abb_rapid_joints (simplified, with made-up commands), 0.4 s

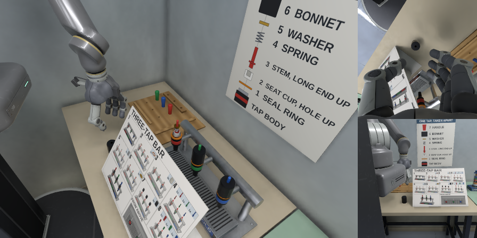R joints -63 37 -62 142 -100 -44 78, 397 46 190, 3 6 -100, 54 84 7, 56, tips 0 -41 176, 30 38 178, 0 39 178, -30 38 178. Torso joints 886. Camera 473 -584 703, 22 73 -65, 97 -24 6
MoveAbsJ [-62.7,36.9,-62.4,142.0,-99.9,-44.4,78.3], v10, fine, tool0;
g_MoveTo 56.1;
Set_thumb [0.0,-40.7,175.5];
Set_index [30.3,38.1,178.0];
Set_middle [0.0,38.7,178.2];
Set_ring [-30.3,38.4,178.1];
Set_torso [885.7];

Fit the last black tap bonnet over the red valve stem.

MoveAbsJ [-51.4,47.5,-46.5,141.8,-76.7,-40.9,55.1], v300, fine, tool0;
g_MoveTo 56.6;
Set_thumb [0.0,-41.0,175.6];
Set_middle [0.0,39.0,178.2];
Set_ring [-30.3,38.5,178.1];
